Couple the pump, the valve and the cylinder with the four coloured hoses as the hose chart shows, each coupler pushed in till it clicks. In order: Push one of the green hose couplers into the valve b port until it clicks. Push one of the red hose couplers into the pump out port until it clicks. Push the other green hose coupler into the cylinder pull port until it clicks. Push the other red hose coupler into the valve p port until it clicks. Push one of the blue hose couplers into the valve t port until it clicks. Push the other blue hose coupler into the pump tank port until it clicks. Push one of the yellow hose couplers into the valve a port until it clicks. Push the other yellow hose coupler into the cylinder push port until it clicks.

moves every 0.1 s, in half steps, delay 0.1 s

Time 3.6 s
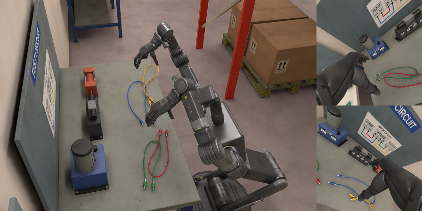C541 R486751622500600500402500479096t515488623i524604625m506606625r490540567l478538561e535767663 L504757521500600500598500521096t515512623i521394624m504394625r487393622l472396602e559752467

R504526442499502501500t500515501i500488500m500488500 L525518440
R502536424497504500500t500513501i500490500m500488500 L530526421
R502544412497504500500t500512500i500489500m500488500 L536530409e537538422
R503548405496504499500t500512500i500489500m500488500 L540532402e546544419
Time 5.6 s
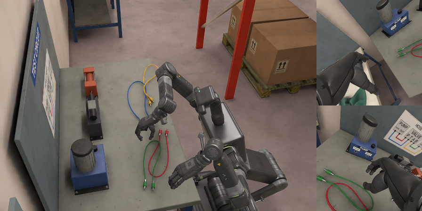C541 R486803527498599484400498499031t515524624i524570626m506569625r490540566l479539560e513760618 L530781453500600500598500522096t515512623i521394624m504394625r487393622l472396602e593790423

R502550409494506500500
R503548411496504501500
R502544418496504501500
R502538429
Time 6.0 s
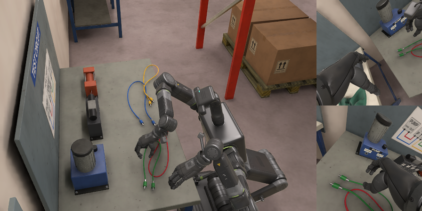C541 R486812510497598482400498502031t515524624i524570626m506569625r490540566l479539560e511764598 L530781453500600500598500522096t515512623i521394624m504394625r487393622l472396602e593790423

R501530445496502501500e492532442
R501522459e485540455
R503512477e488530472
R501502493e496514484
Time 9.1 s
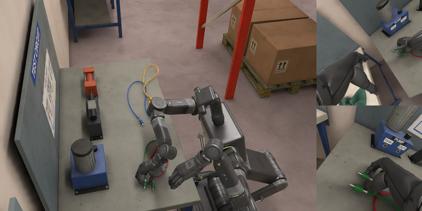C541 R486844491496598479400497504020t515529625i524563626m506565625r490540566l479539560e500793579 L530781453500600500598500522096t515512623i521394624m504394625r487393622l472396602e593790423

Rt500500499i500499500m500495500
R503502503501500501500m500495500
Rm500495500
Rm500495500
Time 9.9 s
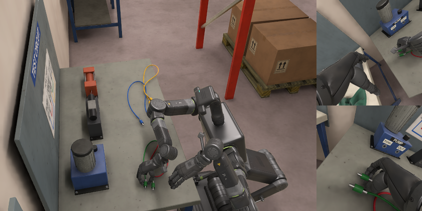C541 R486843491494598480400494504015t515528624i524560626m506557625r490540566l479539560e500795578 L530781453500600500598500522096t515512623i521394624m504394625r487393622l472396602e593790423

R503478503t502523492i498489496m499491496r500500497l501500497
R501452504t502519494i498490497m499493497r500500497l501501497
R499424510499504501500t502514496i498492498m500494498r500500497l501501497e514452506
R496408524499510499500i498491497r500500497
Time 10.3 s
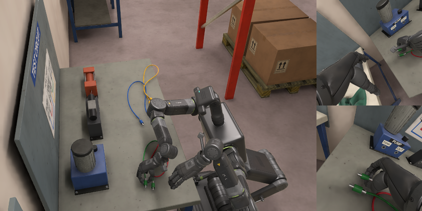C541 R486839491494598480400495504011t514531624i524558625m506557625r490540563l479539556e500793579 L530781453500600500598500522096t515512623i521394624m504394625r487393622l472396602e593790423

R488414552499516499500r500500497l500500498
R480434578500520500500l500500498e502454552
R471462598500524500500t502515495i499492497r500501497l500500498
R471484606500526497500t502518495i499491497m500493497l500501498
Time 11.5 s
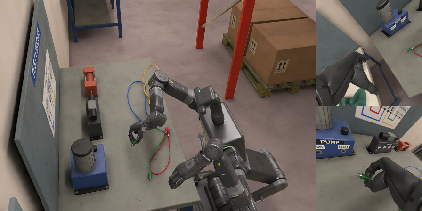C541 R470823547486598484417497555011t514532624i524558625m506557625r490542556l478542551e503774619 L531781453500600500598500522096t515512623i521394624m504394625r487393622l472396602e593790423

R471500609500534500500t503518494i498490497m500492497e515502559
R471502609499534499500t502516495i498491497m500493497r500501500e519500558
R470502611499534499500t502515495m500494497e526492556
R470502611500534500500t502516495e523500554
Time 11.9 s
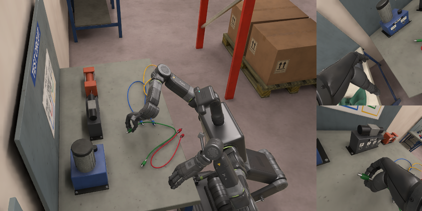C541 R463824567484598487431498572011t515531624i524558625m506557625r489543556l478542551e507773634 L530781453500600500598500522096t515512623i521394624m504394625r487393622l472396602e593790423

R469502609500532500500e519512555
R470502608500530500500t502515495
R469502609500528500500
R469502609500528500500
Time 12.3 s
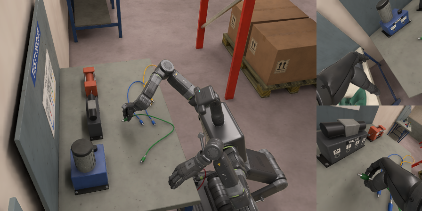C541 R456825593481598491452499588011t515531624i524559626m506557625r490543556l478542551e512775646 L530781453500600500598500522096t515512623i521394624m504394625r487393622l472396602e593790423

R470502611500526500500
R473502605500522500500
R474502595500518500500e516516532
R478502582500516500500e514508522
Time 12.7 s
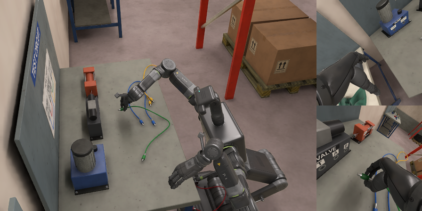C541 R449825613480598493468500595011t515531624i524558626m506557625r490543556l478542551e516780656 L530781453500600500598500522096t515512623i521394624m504394625r487393622l472396602e593790423

R484500562500512500500t502516495e511506517
R489500545t502515496e506512514
R493498524501502501500
R500498508
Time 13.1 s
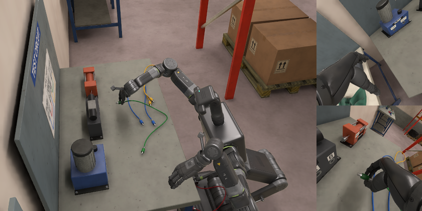C541 R444826630480598495478500598011t515531624i524558626m506557625r490543556l478542551e518782661 L530781453500600500598500522096t515512623i521394624m504394625r487393622l472396602e593790423

hold
hold
hold
hold
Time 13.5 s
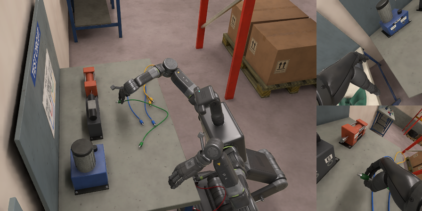C541 R444826631480598496478500598011t515531624i524558625m506557625r490543556l478542551e518783661 L530781453500600500598500522096t515512623i521394624m504394625r487393622l472396602e593790423

R501498499
R503498497
hold
hold
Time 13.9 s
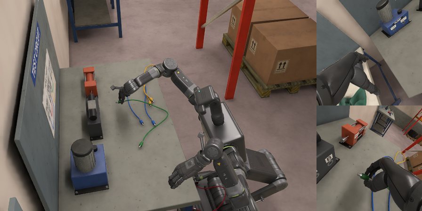C541 R444826631480598496478500598011t515531624i524558625m506557625r490543556l478542551e518783661 L530781453500600500598500522096t515512623i521394624m504394625r487393622l472396602e593790423

hold
R487502499
R473510496499502499500
R459518493500504497500
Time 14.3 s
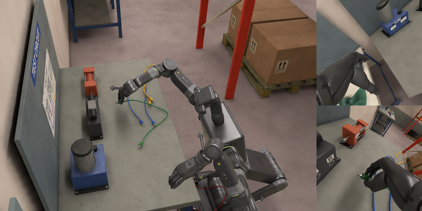C541 R442827630480598496478500598011t515531624i524558625m506557625r490543556l478542551e518783660 L531781453500600500598500522096t515512623i521394624m504394625r487393622l472396602e593790423

R449522492501504499500t501516495m500495498
R443522492501504499500
R441520492500504497500t501517494
R445514491t502519494i498490497m499493497
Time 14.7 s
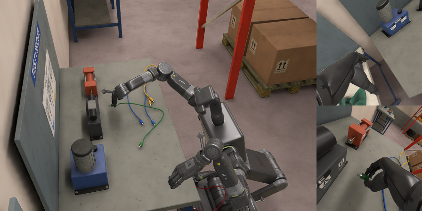C541 R433831629482598497481500598011t515531624i524558625m506557625r490543556l478542551e511784652 L530781453500600500598500522096t515512623i521394624m504394625r487393622l472396602e593790423

R456508491t502521492i498489496m499492496
R467500493500502503500t502522492i498488496m499491496
R479498496t502515495i499491497m500494498
R490498499
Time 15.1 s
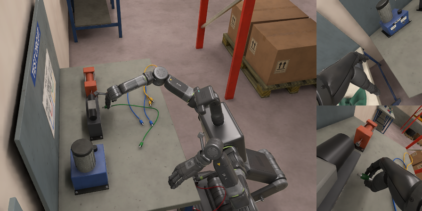C541 R422834627482598497483500599011t514532624i524558626m506557625r490543556l478542551e504786643 L530781453500600500598500522096t515512623i521394624m504394625r487393622l472396602e593790423

R497498500m500494497
hold
hold
hold
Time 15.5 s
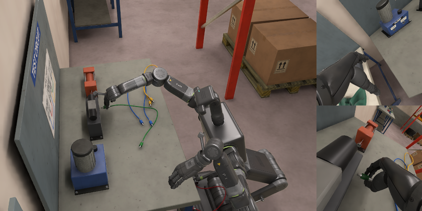C541 R421834626482598497483500599011t515531624i525558626m506557625r490543556l478542551e503786642 L530781453500600500598500522096t515512623i521394624m504394625r487393622l472396602e593790423

R497498503
R493498504
R493498501
R494498500
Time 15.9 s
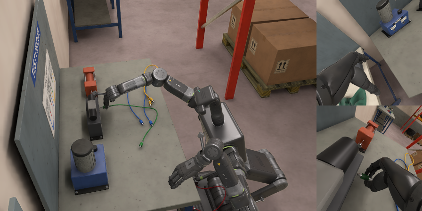C541 R419834627482598497483500599011t515531624i525558626m506557625r490543556l478542551e503787641 L530781453500600500598500522096t515512623i521394624m504394625r487393622l472396602e593790423

R494498500
R492498500
R490498499
R491498497
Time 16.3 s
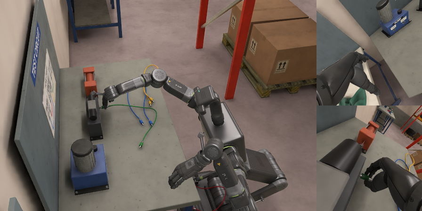C541 R418834626482598497483500599011t514531624i525558626m506557625r490543556l478542551e502787639 L530781453500600500598500522096t515512623i521394624m504394625r487393622l472396602e593790423

hold
Rt503516495
R499498501t504519493i497490496m500492496
Rt504521493i497489496m500491496
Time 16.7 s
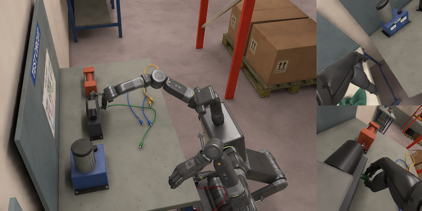C541 R417834626482598497483500599011t514531624i524558626m506557625r490543556l478542551e501788638 L530781453500600500598500522096t515512623i521394624m504394625r487393622l472396602e593790423

Rt505522492
R500498500500500500500t506526489i498486494m499489494
R497496497501504499500t508538480i496480490m498482490
R491496494500508497500t508540479i496479490m498481490
R487498490500508500500t509541478i497477490m498480489
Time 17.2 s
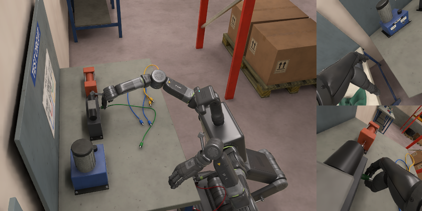C541 R417834626482598497484500599010t513532623i522558625m507557625r490543556l478542551e501788637 L531781453500600500598500522096t515512623i521394624m504394625r487393622l472396602e593790423

R484500487500504500500
R484502487i500476489
R479502485
R479504482
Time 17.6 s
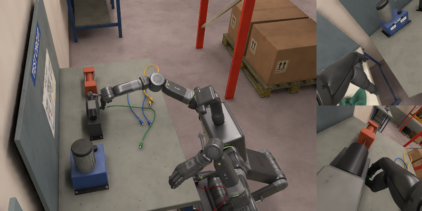C541 R415834625484599498488500599009t514533623i522559626m506557625r490543556l478542551e498789631 L531781453500600500598500521096t515512623i521394624m504394625r487393622l472396602e593790423

R479504479t507540479i495477489m498479488
R479504479
R480504480499496504500
R486504486499496507500
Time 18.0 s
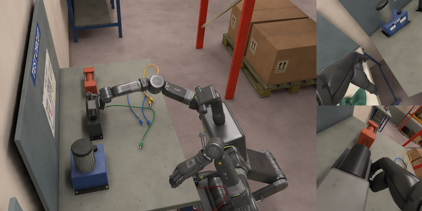C541 R414834624484599499490500599009t512534623i523559626m506558625r490543556l478542551e497790627 L531781454500600500598500521096t515512623i521394624m504394625r487393622l472396602e593790423

R491504492497494509500
R496502496496494510500
R499500499497496511500
R501500501497496511500
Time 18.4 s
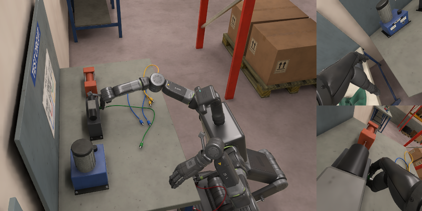C541 R414834624480598498489500599009t512534623i523559626m506558625r490543556l478542551e499789632 L531781453500600500598500522096t515512623i521394624m504394625r487393622l472396602e593790423

R506498503496496510500
R504498501
R501498501499500504500
R501498501500500503500
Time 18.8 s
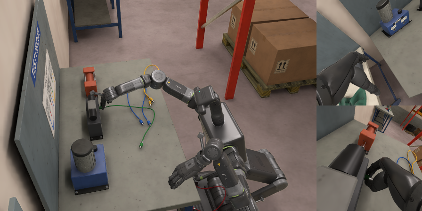C541 R414834625475597496487501599009t514533623i523559626m507557625r490543556l478542551e501788637 L530781453500600500598500522096t515512623i521394624m504394625r487393622l472396602e593790423

hold
Rt504531487i497482493m498484492
Rt501511497i499494498m499494498
Rt500499500i500501500m500501500
Ri500502500
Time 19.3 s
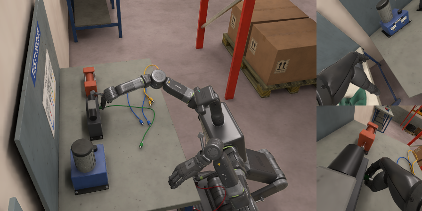C541 R414834625474596496488501599011t514532624i523559626m507557626r490543556l478542551e501788638 L530781453500600500598500522096t515512623i521394624m504394625r487393622l472396602e593790423

Rt500499499i500502500m500502500
Rt500499499i500503500m500503500
Rt500496500i500506500m500507500r500499501l500499501
Rt501492500i500509499m500511499r500500503
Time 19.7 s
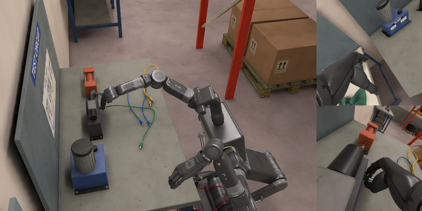C541 R414834625474596496487501599017t514529623i523562626m507560626r490543556l478542551e501788638 L530781453500600500598500522096t515512623i521394624m504394625r487393622l472396602e593790423

Rt501492501m500509500r500499505l501498505
Rt501497501i501504500r501497505l501499504
Rm499501500r500498506l501498504
Rr500500503l500499505
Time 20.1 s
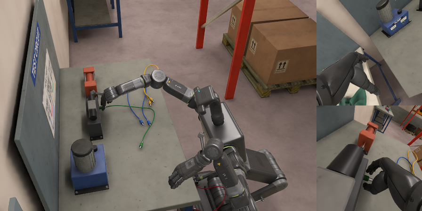C541 R414834625474596496488501599033t515522624i523570625m507570625r490541561l478540555e501788638 L530781453500600500598500522096t515512623i521394624m504394625r487393622l472396602e593790423

Rr500501503
Rr500500502
R504494501
R511478503r500499501
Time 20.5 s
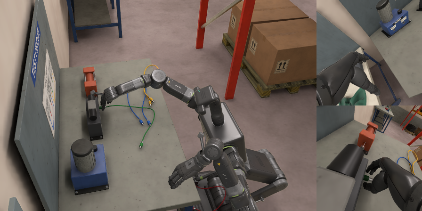C541 R415834625474596496487501599031t515523625i524570626m506570625r490541565l478539559e501788638 L530781453500600500598500522096t515512623i521394624m504394625r487393622l472396602e593790423

R521458504500498500500e514474508
R540440505496494499500
R557428505494488497500
R571426505490478496500
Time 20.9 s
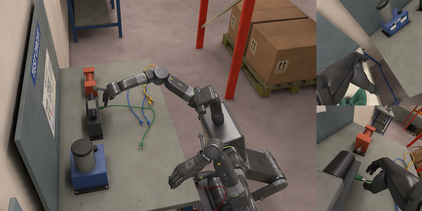C541 R420824626474596493485503599031t515523625i524570626m506570625r490540566l478539559e505783642 L530781453500600500598500522096t515512623i521394624m504394625r487393622l472396602e594790423

R581426501486472494500
R589432501483468492500
R591436499483464489500
R590440496481462487500
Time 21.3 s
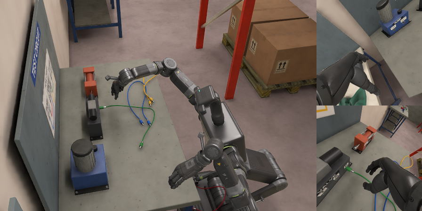C541 R438810625481596479465513593031t515523625i524570626m506570625r490540566l478539559e517778656 L530781453500600500598500522096t515512623i521394624m504394625r487393622l472396602e593790423

R589442495481460487500
R590442496483460486500
R592440495484460485500e538500529
R589440495487462485500e534492519
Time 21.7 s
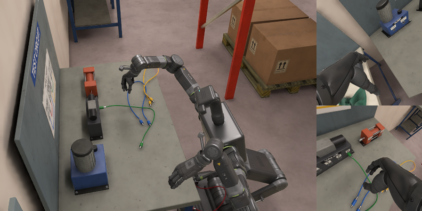C541 R457797624498593464442528576031t515523625i524570626m506570625r490540566l478539559e527780667 L530781453500600500598500522096t515512623i521394624m504394625r487393622l472396602e593790423

R588442493490466485500
R579448494490474487500
R568456494493480490500
R551466497496486493500e520484503
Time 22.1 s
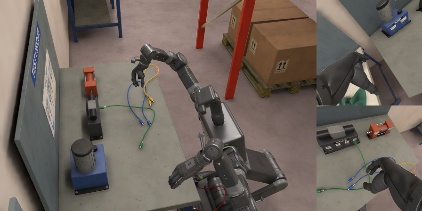C541 R476786622515590459430539560031t515523625i524570626m506570625r490540566l478539559e533779671 L530781453500600500598500522096t515512623i521394624m504394625r487393622l472396602e593790423

R538474498497490494500e523478500
R521484498
hold
hold
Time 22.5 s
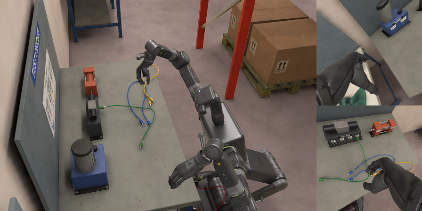C541 R482782622520589458428542555031t515523625i524570626m506570625r490540566l478539559e537776671 L530781453500600500598500522096t515512623i521394624m504394625r487393622l472396602e593790423

hold
hold
B494500500
B483500500
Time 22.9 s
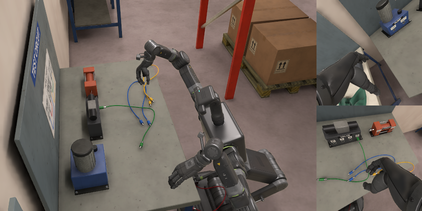C541 R482782622521589458428542555031t515523625i524570626m506570625r490540566l478539559e537776671 L530781453500600500598500522096t515512623i521394624m504394625r487393622l472396602e593790423

R509496503 B471500500
B461500500
B451500500
B444500500
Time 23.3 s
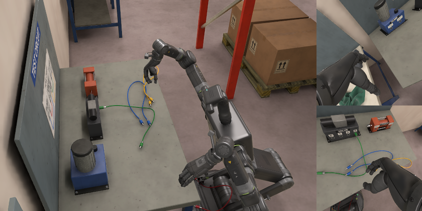C541 R493782624521589458428542555031t515523625i524570626m506570625r490540566l478539559e548776674 L541781455500600500598500521096t515512623i521394624m504394625r487393622l472396602e604790425

B439500500
B437500500
B436500500
B438500500
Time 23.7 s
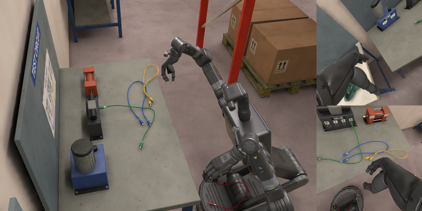C541 R523782631520589458428542555031t515523625i524570626m506570625r490540566l478539559e574776679 L571781462500600500598500522096t515512623i521394624m504394625r487393622l472396602e630790431

B441500500
B447500500
B455500500
B465500500
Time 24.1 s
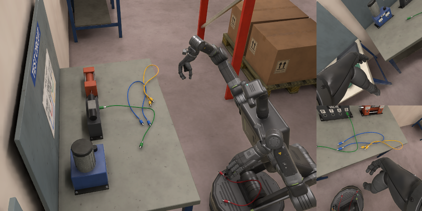C541 R548782636520589458428542555031t515523625i524570626m506570625r490540566l478539559e599776685 L596781467500600500598500522096t515512623i521394624m504394625r487393622l472396602e655790436

B475500500
B487500500
hold
hold
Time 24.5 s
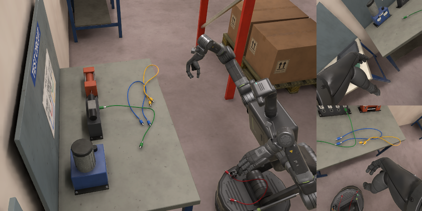C541 R557781638520589458428542555031t515523625i524570626m506570625r490540566l478539559e610776687 L605781469500600500598500522096t515512623i521394624m504394625r487393622l472396602e667790439

hold
hold
hold
hold
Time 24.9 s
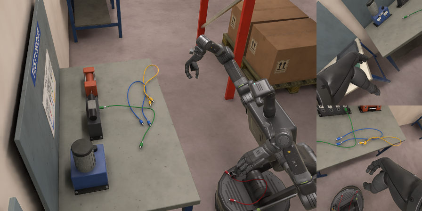C541 R555782638521589458428542555031t515523625i524570626m506570625r490540566l478539559e610776687 L604781469500600500598500522096t515512623i521394624m504394625r487393622l472396602e666790439

hold
hold
hold
R496514499e494512500 L500510500e480518497
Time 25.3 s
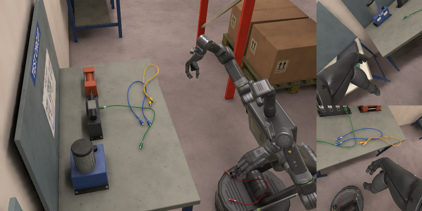C541 R556782638521589458428542555031t515523625i524570626m506570625r490540566l478539559e610776687 L604781469500600500598500522096t515512623i521394624m504394625r487393622l472396602e667790439

R486542497501500496500e482532496 L497526500501500499500e467540496
R470574493501500490500e467554493 L493546499e474550495
R459598491501500487500e460566492 L493554499500500497500e494550494
R457604492503500489500e459570493 L497552500e501546496
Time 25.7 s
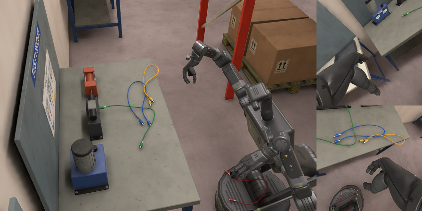C541 R551794637525588459430545555031t515523625i524570626m506570625r490540566l478539559e607782687 L602789469501600500598499522096t515512623i521394624m504394625r487393622l472396602e662797438

R466592495503500489500e460568492 L501546501e497544497
R470586493501500490500e462566490 L493552499500500497500e489550497
R470590493501500490500e462568490 L477568495501500493500e474558495
R466596492503500489500e459570491 L463582492503500489500e465564493
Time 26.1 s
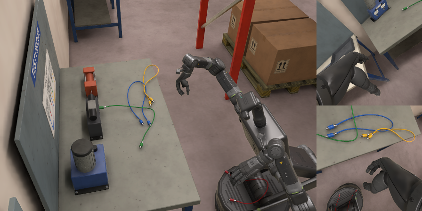C541 R543815635532586461434550556031t515523625i524570626m506570625r490540566l478539559e598797685 L601801468503600500598497522096t515512623i521394624m504394625r487393622l472396602e662808437

R467594493503500489500e459568491 L460584492503500489500e465564493
R473582493501500490500e462566490 L467576493503500489500e466562495
R483554497501500493500e470556490 L482552496e466550498
R494520500
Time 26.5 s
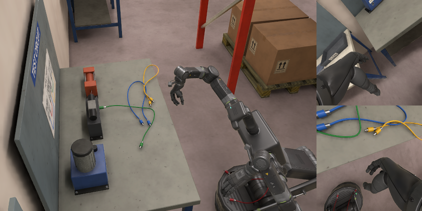C541 R536834634539584462438555557031t515523625i524570626m506570625r490540566l478539559e590812683 L593819467512599502597488521096t515512623i521394624m504394625r487393622l472396602e654821436

L503498500500500500500
hold
R503504500
hold
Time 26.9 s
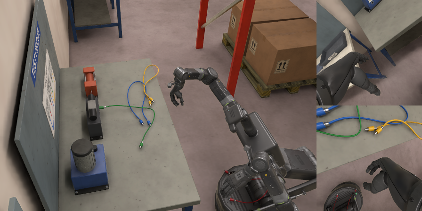C541 R537835634539584462438554557031t515523625i524570626m506570625r490540566l478539559e589815683 L593819467512599502597488521096t515512623i521394624m504394625r487393622l472396602e652824436

hold
R510514490501502501500
R521532476500504503500e494524509
R532552462501508504500e487544513
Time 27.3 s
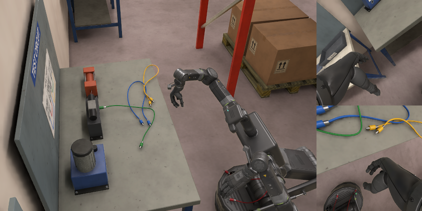C541 R537837632539584463439554558031t515523625i524570626m506570625r490540566l478539559e589815683 L593819467512599502597488521096t515512623i521394624m504394625r487393622l472396602e652824436

R538566453503510506500
R542574446503512506500
R545576443503514506500
R548580440504516507500e483522497
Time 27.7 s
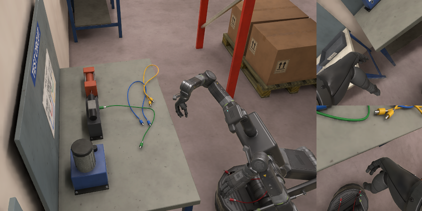C541 R545852622532586461441550564031t515523625i524570626m506570625r490540566l478539559e587823686 L592819467512599502597488521096t515512623i521394624m504394625r487393622l472396602e652824436

R546580442504516507500e477516489
R546580442504516507500
R546578442506518508500
R548576440506520508500
